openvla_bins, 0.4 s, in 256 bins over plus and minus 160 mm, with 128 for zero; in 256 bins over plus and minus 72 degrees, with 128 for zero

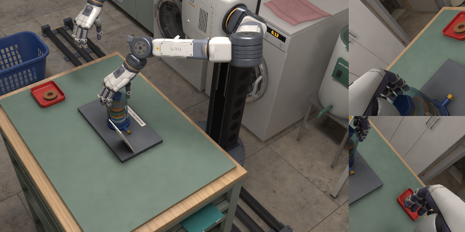R -315 -284 1582, -3 72 69, -56 57 -61, 66, tips 15 6 124, 21 87 125, 4 88 126, -12 88 122, -28 90 109. L -200 -61 1439, -3 72 69, 92 -25 30, 66, tips 16 -7 125, 21 -89 126, 3 -88 125, -12 -83 122, -28 -84 109. Base. Camera 2024, 3 -72 -70

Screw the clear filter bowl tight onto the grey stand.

128 128 128 128 128 128 175 128 128 128 128 128 128 128 128 128 128 128 128 128 128 128 128 129 128 126 171 171 137 126 128 127 128 128 128 128 128 128 128 128 128 128 128 128 128 128 128
